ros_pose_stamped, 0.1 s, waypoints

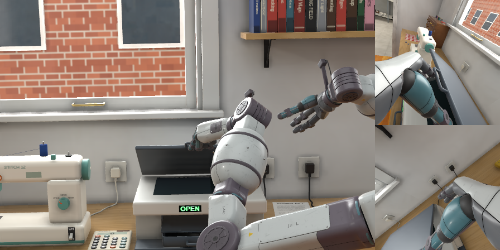R 744 -202 394, 78 42 -47, 25 -89 -37, 119, tips 21 -14 152, 30 130 154, 6 130 155. L 885 22 326, 53 -57 -64, -73 -69 1, 78, tips 21 9 153, 21 -123 155, 9 -55 93. Camera -419 1460 734, 69 -70 -17, -72 -70 -2
right_pose: {position: {x: 0.7443, y: -0.2016, z: 0.3938}, orientation: {x: -0.858, y: -0.024, z: -0.459, w: 0.230}}
right_gripper: {position: 0.1190}
right_thumb: {thumb_x: 0.0213, thumb_y: -0.0135, thumb_z: 0.1519}
right_index: {index_x: 0.0300, index_y: 0.1296, index_z: 0.1536}
right_middle: {middle_x: 0.0057, middle_y: 0.1302, middle_z: 0.1545}
left_pose: {position: {x: 0.8852, y: 0.0223, z: 0.3264}, orientation: {x: 0.831, y: -0.356, z: 0.391, w: 0.173}}
left_gripper: {position: 0.0776}
left_thumb: {thumb_x: 0.0215, thumb_y: 0.0092, thumb_z: 0.1532}
left_index: {index_x: 0.0209, index_y: -0.1230, index_z: 0.1546}
left_middle: {middle_x: 0.0090, middle_y: -0.0546, middle_z: 0.0928}

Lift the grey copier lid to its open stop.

right_pose: {position: {x: 0.7444, y: -0.2023, z: 0.3939}, orientation: {x: -0.857, y: -0.024, z: -0.459, w: 0.231}}
left_pose: {position: {x: 0.9180, y: -0.0134, z: 0.3894}, orientation: {x: 0.840, y: -0.359, z: 0.374, w: 0.160}}
left_gripper: {position: 0.0793}
left_thumb: {thumb_x: 0.0220, thumb_y: 0.0098, thumb_z: 0.1532}
left_index: {index_x: 0.0229, index_y: -0.1301, index_z: 0.1526}
left_middle: {middle_x: 0.0090, middle_y: -0.0547, middle_z: 0.0922}
